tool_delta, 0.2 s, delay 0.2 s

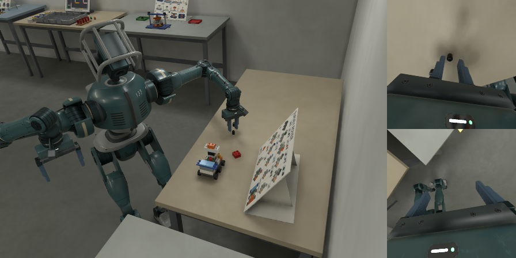R -496 691 782, 0 100 0, -81 0 -58, 110. L 143 952 1342, 0 100 0, -90 0 -43, 30. Base. Camera 996, -4 58 82, 100 7 0

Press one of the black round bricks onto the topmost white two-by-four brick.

L503497514500500491500 B500500500
